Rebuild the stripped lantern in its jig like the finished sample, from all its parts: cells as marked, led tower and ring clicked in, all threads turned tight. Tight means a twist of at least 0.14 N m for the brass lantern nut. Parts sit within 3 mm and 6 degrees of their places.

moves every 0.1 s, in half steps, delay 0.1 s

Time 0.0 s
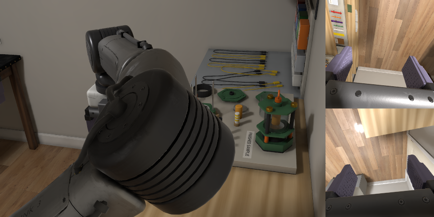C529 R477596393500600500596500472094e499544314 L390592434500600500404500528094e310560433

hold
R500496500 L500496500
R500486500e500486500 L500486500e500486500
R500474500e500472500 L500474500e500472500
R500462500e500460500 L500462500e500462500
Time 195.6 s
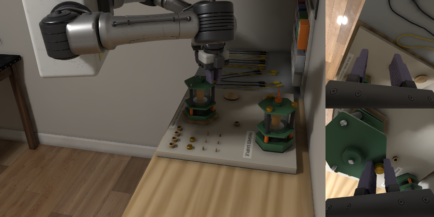C529 R539637543500600500596500528018e530562467 L538645613500600500600500508042e482582670

R500500500500618500500
R500500500500618500500e500494502
R500500500500620500500
R500500500500620500500e500496502
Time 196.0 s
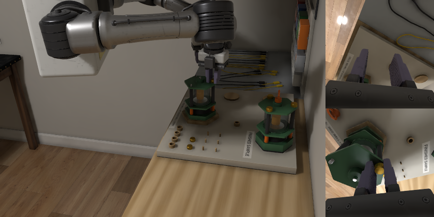C529 R539637543500600500584500445017e530562468 L538646613500600500600500508042e482582670

R500500500500620500500e500494502
R500500500500618500500
R500500500500618500500e500496502
R500500500500620500500
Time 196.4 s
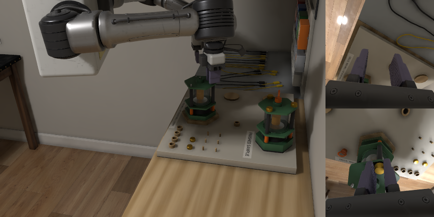C529 R539637543500600500512500401017e530561468 L538645613500600500600500508042e482582670

R500500500500620500500e500492504
R500502500500618500500
R500502500500618500500e500492504
R500500500500612500510
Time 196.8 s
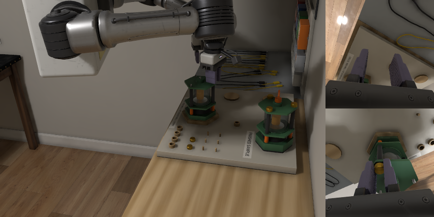C529 R539637543500600500432500427017e529560469 L538646613500600500600500508042e482582670

R500500500500572500508
hold
R500500500500504500500
R500500500500492500500
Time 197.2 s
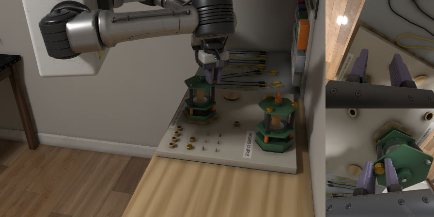C529 R539637543500600500404500472025e529559469 L538646613500600500600500508042e482582670

R500500500500452500500
R500500500500408500500e500504498
R500500500500386500500
R500500500500380500500e500502500
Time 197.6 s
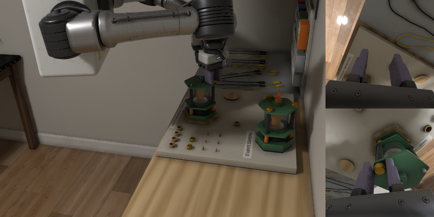C529 R539637543500600500419500442025e529560469 L538646613500600500600500508042e482582670

R500500500500380500500
R500500500500380500500e500504498
R500500500500382500500
R500500500500382500500e500498500
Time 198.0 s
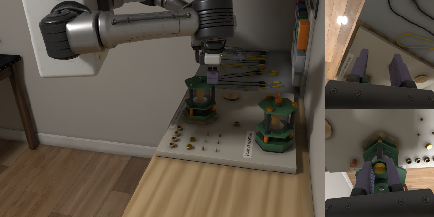C529 R539637543500600500493500400025e529561468 L538645613500600500600500508042e482582670

R500500500500382500500
R500500500500380500500
R500500500500380500500e500502500
R500500500500382500500
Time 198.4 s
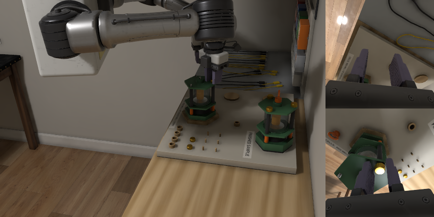C529 R540637543500600500571500430025e530562468 L538646613500600500600500508042e482582670

R500498500500382500500
R500500500500382500500e500506498
R500500500500382500500
R500500500500382500500e500502500
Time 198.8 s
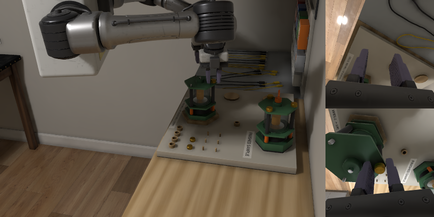C529 R539637543500600500600500509025e530562467 L538646613500600500600500508042e482582670

R500500500500380500500
R500500500500380500500e500500500
R500500500500382500500
R500500500500382500500e500496502
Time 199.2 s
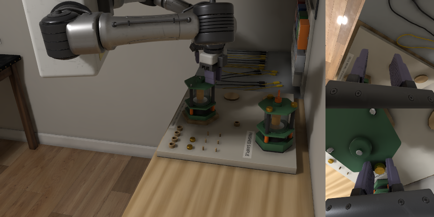C529 R539637543500600500557500582025e530563467 L538645613500600500600500508042e482582670

R500500500500382500500
R500498500500380500500
R500500500500380500500e500502500
R500500500502380500487
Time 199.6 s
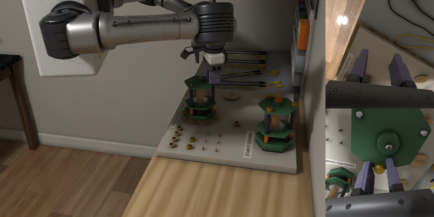C529 R539637543500600500474500597025e530564467 L538646613500600500600500508042e482582670

R500500500502382500500
R500500500500390500500e500502500
R500500500500428500500
hold
